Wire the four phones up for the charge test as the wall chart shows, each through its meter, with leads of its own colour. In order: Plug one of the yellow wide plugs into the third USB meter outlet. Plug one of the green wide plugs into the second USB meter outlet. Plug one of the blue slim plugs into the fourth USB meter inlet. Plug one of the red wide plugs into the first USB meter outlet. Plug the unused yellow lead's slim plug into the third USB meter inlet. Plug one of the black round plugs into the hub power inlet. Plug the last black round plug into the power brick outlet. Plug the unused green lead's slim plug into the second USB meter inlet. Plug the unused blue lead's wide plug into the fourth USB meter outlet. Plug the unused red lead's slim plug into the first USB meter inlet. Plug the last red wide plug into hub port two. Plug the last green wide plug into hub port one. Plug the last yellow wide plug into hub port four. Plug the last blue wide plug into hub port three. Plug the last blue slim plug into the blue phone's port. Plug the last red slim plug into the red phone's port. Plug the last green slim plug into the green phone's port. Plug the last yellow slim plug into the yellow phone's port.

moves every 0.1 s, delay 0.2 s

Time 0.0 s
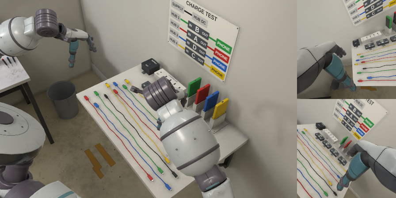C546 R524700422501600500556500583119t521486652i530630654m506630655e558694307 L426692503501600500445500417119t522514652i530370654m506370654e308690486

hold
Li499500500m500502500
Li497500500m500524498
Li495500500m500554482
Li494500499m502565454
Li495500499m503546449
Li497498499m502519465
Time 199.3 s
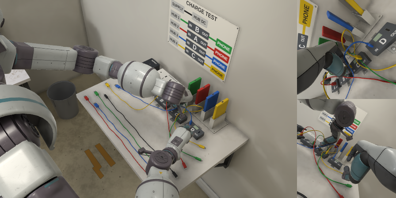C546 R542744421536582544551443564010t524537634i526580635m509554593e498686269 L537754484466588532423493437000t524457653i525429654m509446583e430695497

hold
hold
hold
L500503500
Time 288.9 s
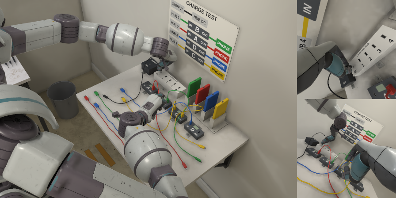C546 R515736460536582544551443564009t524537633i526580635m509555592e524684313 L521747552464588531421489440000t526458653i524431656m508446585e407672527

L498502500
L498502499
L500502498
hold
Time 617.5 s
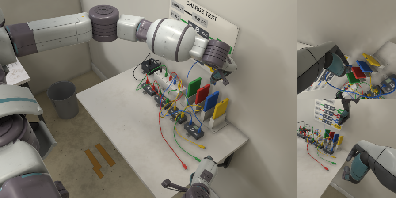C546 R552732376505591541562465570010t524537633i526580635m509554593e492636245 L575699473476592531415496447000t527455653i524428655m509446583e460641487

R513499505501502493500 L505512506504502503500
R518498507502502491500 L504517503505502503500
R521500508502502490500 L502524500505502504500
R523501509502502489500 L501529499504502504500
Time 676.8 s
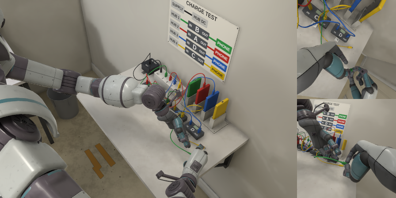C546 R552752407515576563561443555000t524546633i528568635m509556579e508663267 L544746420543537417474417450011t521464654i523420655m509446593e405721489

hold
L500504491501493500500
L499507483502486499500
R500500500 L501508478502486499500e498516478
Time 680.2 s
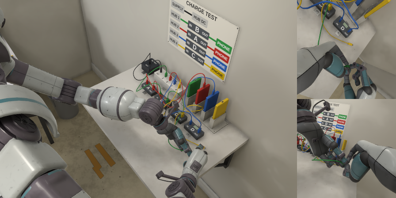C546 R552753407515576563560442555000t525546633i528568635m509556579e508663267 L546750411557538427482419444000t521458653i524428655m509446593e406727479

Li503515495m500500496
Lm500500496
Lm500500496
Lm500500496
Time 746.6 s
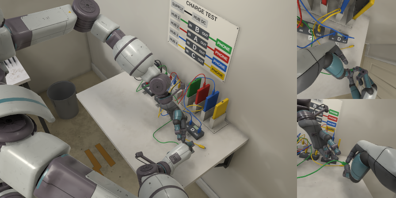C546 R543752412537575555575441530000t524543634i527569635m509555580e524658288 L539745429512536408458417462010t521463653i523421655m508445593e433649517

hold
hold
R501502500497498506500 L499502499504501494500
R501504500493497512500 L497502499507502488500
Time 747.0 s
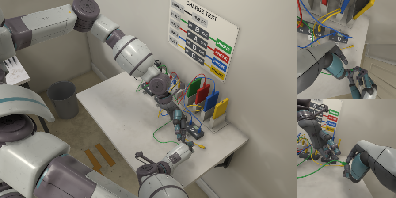C546 R543752413537575555575441530000t524543634i527569635m509555580e524658288 L539745429512536408458417462010t521463653i523421655m508445593e433649517

R501502500493498513500 L496501498508502486500
R500502499494498511500 L497502499506502488500e511475494
R500503499495498510500t502510494m500500499 L498502499506502490500e510480493
R501503500494498509500 L496503498505502491500
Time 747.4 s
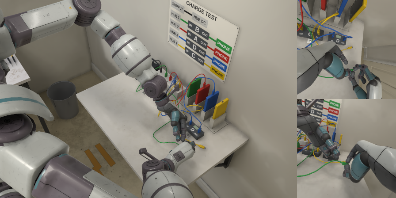C546 R542754412523584549582456536000t524543634i527569635m509555580e524653286 L538746428516543411444430456010t521463653i523421655m508445593e436639515

R501501501495498509500 L497500497505502491500e487517510
R500503500494498510500 L496503498505502491500
R500503500494498510500 L498501499506502489500
R501502501493497512500 L498500500507502486500
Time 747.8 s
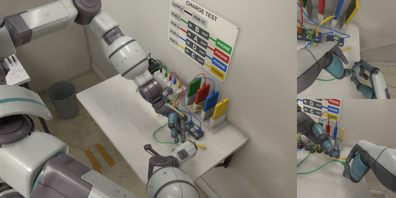C546 R542756412510590543586471541000t524544634i527569635m509555579e525649285 L537748427519547414435441453010t521463653i523421655m508445593e433644518

R501505500492497515500e504487504 L497502499508502484500
R502505500491497516500e505486507 L496503498508502483500
R502504500492497513500e505488508 L497503498508502482500
R501501500496498507500 L497503498508503482500
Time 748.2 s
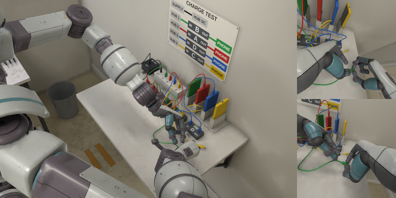C546 R541758412494593535588489546000t524544634i527569635m509555579e526646286 L536748427525552418424458450010t521463653i523421655m508445593e422660522

R499502500498499503500 L495505498508503483500
L495503498508502483500e468548493
L496503498507502485500e473541492
R500500499 L498504499504501491500e483526494
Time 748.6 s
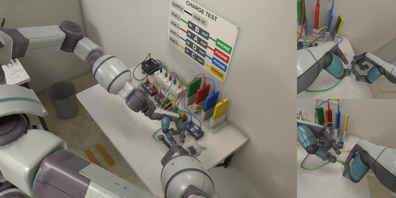C546 R541758412484594530588500548000t524543634i527569635m509555579e527643288 L535749427534555424415483450010t521463653i523421655m508445593e410679522

L500502499
hold
hold
hold
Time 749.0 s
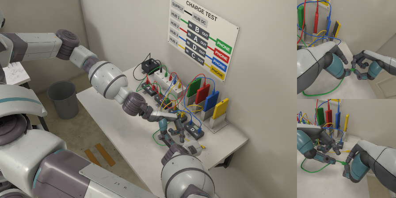C546 R541758412484594530588499548000t524544634i527569635m509555579e527642288 L535750427539556426413495451010t522463653i523421655m508445593e403689520

hold
R500500501497499506500e504492506 L498498498504501493500
R501499501493498512500e507486512 L496495495509502487500
R503497502491497515500e510481517 L495495494511502483500
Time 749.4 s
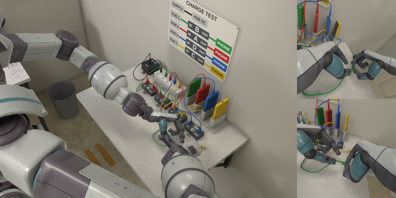C546 R541758412484594529588500548000t524544634i527569635m509555579e527642288 L535750427539555426413496451010t522463653i523421655m508445593e402690520

R502497502491496516500e510480520 L497493495510501483500t499500500
R502498502491496516500e511481523 L497498497506501489500
R503496502492496515500e509485522
R502498501494497510500 L500500500500500499500
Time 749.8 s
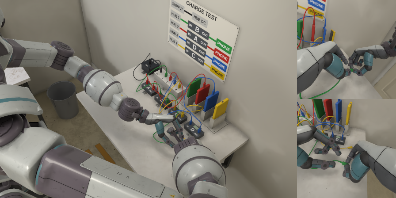C546 R541758412463591517583524551000t524543634i527569635m509555579e531637294 L533748425549557433413521455010t521463653i523421655m508445593e394702515

hold
Lt501500500
hold
Rt502511494i501494498 L500500500
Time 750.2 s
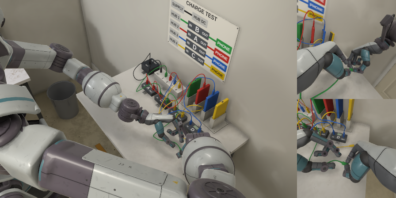C546 R541757412452587510578536551000t524543634i527569635m509555579e533633300 L533748425550556434414523455010t521463653i523421655m508445593e392704514

hold
hold
hold
hold
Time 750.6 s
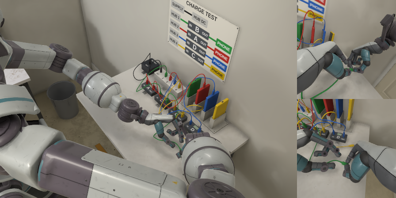C546 R541757412453587510578536551000t524544634i527569636m509555579e533633300 L533748425550556434414523455010t522463653i523421655m508445593e392704514

hold
L504503494505498505500
L508507488510497509500
L510508486510497508500
L508512488507498505500e526490496
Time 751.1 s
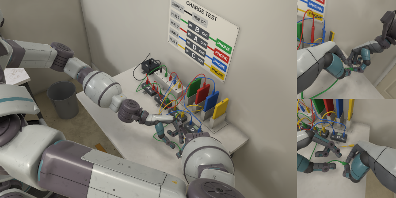C546 R541757412453588510578536551000t524544634i527569636m509555579e533633300 L534749423549560437414522455010t522463653i523421655m508445593e394703514

L506510491
L505505494
hold
L501502498
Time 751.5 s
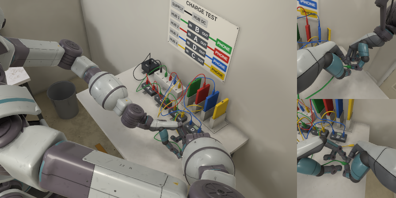C546 R541757411453587510578536551000t524544634i527570636m509555579e533633300 L537753419546568443414520454010t522463653i524421655m508445593e405698513

hold
hold
L500501498
Li499499500
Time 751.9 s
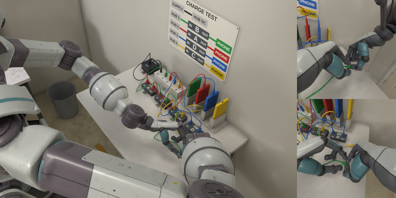C546 R541757411453587510578536551000t524544634i527570636m509555579e533633300 L538753419546568443414521454010t522463653i524421655m508445593e406699512

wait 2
L501502497500501501500t499497500i500504500
L501503495500502501500t500495500i501505500
Li501505500
L500503496t500496500i501506500
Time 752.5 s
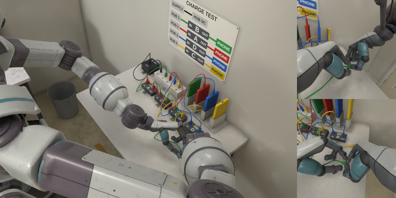C546 R541757411452587510578537551000t524544634i527570636m509555579e533633300 L538753419546568443413520454008t521462653i523422655m508445593e406698512

Lt500501500i501507500
Li501508499
Li501510499
Lt500497499i501507498
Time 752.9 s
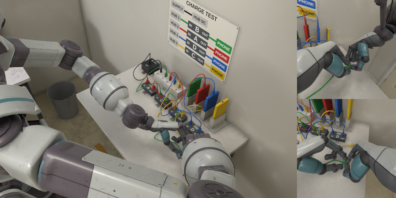C546 R541758411452587510578537550000t524544634i527570636m509555579e533633300 L538753419546568443413520455004t521460654i524425656m508445593e407698512

Lt501491498i502511496m500501498
Lt501485496i503516494m500501496
Lt501482495i503520493
Lm500500496
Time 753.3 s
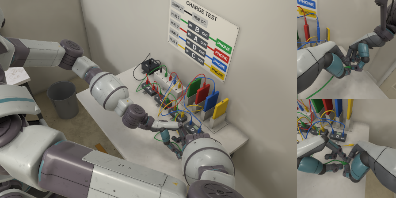C546 R541758411452587510578537550000t524544634i527570636m509555579e533633300 L538753419546568443413520455002t522459653i524428656m508446592e407698512

Lm500500496
Lm500500496
Lt505485495m500500497
Lt506485496i503516495
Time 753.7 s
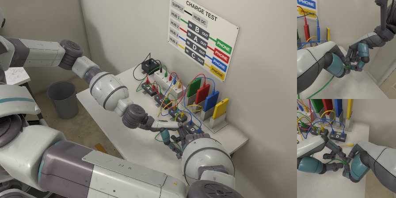C546 R541758411452587510578537550000t525544634i527570637m509555579e533633300 L538753419546568443413520455000t521457653i524429656m508446587e407698512

Lt507486496
hold
hold
Lt503486496
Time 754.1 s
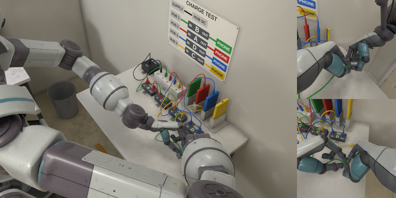C546 R541758411452587510578537550000t525545633i527570637m509555579e533633300 L538753419546568443413520455000t524456653i524429656m508446585e406698512

hold
Rt501509495i501492496
hold
hold
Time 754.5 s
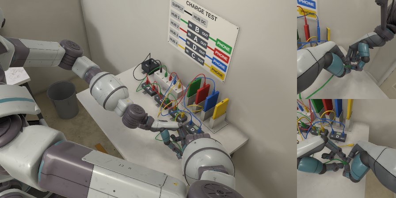C546 R541758411452587510578537550000t525545633i527570637m509555579e533633300 L538753419546568443413520455000t524456653i525429656m508446585e406698512

Rt501505498i501496498
R499497504t501500500i500499500e499503499
Rt500499500i500501500e499504498
hold
Rt500499500i500501499
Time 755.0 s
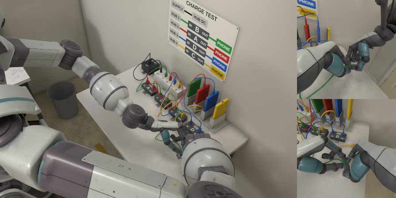C546 R541757411452587510578537550000t525544634i527571638m509555579e532634299 L538753419546568443413520455000t524456653i524429656m508446585e406698512

Rt500498500i500501499
R500497504t500495500i500505499m500500501
Rt499492500i499510498m500499506
Rt499494500i499510498m500500507
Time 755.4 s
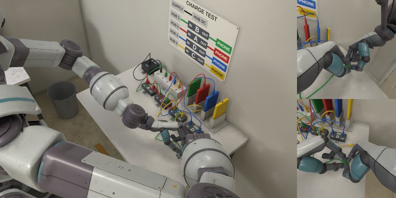C546 R541757411452587510578537551001t525542633i526573637m509555579e532634299 L538753419546568443413520455000t524456653i524428656m508446585e406698512

Rt500498500i500508498m500500507
Ri500503498m500500507
Ri500498500m500499506
Ri500496501m500500504
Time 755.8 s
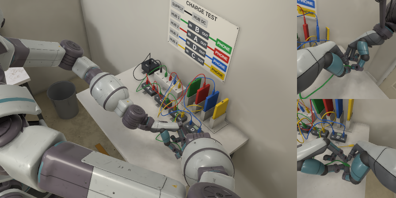C546 R541757411453587510578536551013t523536634i526584635m509555587e533634299 L538754418545568443413520455000t524456653i525428656m508446585e407698512

Re499504497
R500500500i500497500
Rt501501500m500500501e497508494
R504494498502501501500e494509486
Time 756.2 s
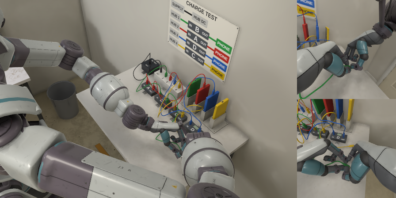C546 R541757412453587510578536551011t524536633i526581636m509555592e533634299 L538754418545568442413520455000t524456653i525429656m508446584e407698512

R510486493506503503500e490505477
R517481484508504505500i500498500
R522478476510505506500
R518485477508504506500t499499500i500501500
